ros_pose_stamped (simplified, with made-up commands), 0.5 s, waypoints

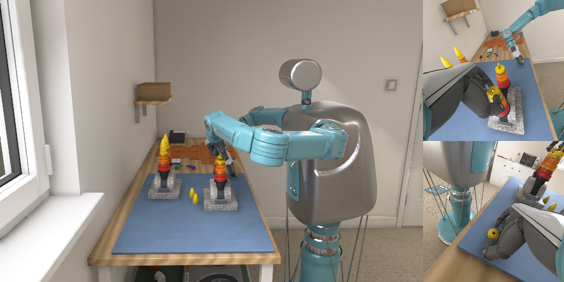R 347 -316 12, -42 -1 -91, -2 100 0, 21, tips 17 22 106, 17 73 107, 6 44 74. L 442 45 206, -36 -22 -91, -52 86 0, 12, tips 18 -28 106, 18 -64 107, 6 -45 67. Base. Camera 514 1286 573, -3 -97 -23, -100 2 1
right_pose: {position: {x: 0.3475, y: -0.3158, z: 0.0118}, orientation: {x: 0.008, y: -0.976, z: 0.001, w: 0.217}}
right_gripper: {position: 0.0214}
right_thumb: {thumb_x: 0.0166, thumb_y: 0.0218, thumb_z: 0.1061}
right_index: {index_x: 0.0166, index_y: 0.0727, index_z: 0.1074}
right_middle: {middle_x: 0.0061, middle_y: 0.0436, middle_z: 0.0742}
left_pose: {position: {x: 0.4415, y: 0.0446, z: 0.2062}, orientation: {x: 0.262, y: -0.940, z: 0.057, w: 0.210}}
left_gripper: {position: 0.0115}
left_thumb: {thumb_x: 0.0179, thumb_y: -0.0276, thumb_z: 0.1063}
left_index: {index_x: 0.0177, index_y: -0.0638, index_z: 0.1075}
left_middle: {middle_x: 0.0064, middle_y: -0.0445, middle_z: 0.0665}
base: {forward: 0.0000, left: 0.0000, turn_left: 0.000}

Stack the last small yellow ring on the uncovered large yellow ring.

right_pose: {position: {x: 0.3475, y: -0.3158, z: 0.0058}, orientation: {x: 0.008, y: -0.976, z: 0.002, w: 0.215}}
right_gripper: {position: 0.0218}
right_thumb: {thumb_x: 0.0168, thumb_y: 0.0219, thumb_z: 0.1062}
right_index: {index_x: 0.0167, index_y: 0.0729, index_z: 0.1073}
right_middle: {middle_x: 0.0064, middle_y: 0.0435, middle_z: 0.0737}
left_pose: {position: {x: 0.4415, y: 0.0446, z: 0.2022}, orientation: {x: 0.263, y: -0.939, z: 0.058, w: 0.213}}
left_gripper: {position: 0.0088}
left_thumb: {thumb_x: 0.0173, thumb_y: -0.0287, thumb_z: 0.1052}
left_index: {index_x: 0.0184, index_y: -0.0604, index_z: 0.1056}
left_middle: {middle_x: 0.0064, middle_y: -0.0445, middle_z: 0.0658}
base: {forward: -0.0002, left: -0.0004, turn_left: 0.000}
